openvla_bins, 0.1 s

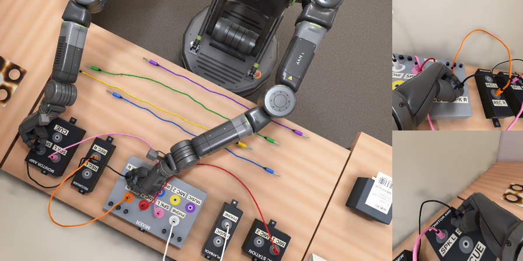R -509 54 1069, -5 81 58, -100 -3 -4, 0, tips 16 37 124, 16 59 126, 7 45 63, -10 43 57, -22 42 51. L -209 151 1063, -75 -9 65, 21 -97 10, 1, tips 16 -35 124, 16 -57 126, 7 -45 63, -10 -43 57, -22 -42 51. Base. Camera 1150, 1 -11 -99

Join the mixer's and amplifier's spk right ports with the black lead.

129 128 131 128 128 128 0 128 130 127 128 125 126 128 128 128 128 128 128 128 128 128 128 128 131 128 128 128 0 129 126 127 129 131 126 128 128 128 128 128 128 128 128 128 128 128 128
